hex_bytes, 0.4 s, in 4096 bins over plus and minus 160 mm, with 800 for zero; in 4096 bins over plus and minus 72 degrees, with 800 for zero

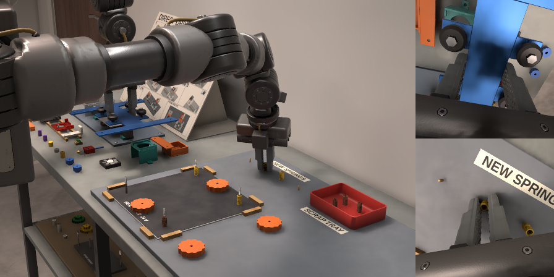R 127 567 1323, 9 96 28, 95 0 -30, 11. L -206 482 1419, 0 100 0, -85 0 -52, 44. Camera 1456, 0 36 93, 100 1 0

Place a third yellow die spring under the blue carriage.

8157FD7C7800800800F3E800800800800800800B1B
